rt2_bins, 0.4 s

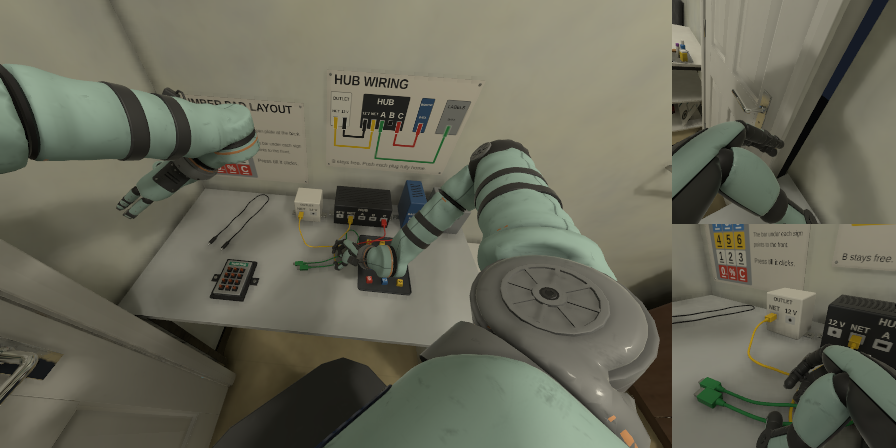R 415 -256 40, 29 59 -75, 90 -43 0, 17, tips 13 18 90, 14 60 92, 5 36 62. L 541 65 356, 77 39 -51, 56 -80 24, 81, tips 13 10 103, 18 -89 104, 3 -90 105. Base. Head -32 44. Camera 101 -46 622, 55 -38 -74, -53 -85 4

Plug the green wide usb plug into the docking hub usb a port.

0 132 147 110 128 128 128 225 129 132 128 129 124 128 128 128 128 128 128 128 128 128 128 0 128 128 128 128 128 128 128 128 128 128 128 128 128 128
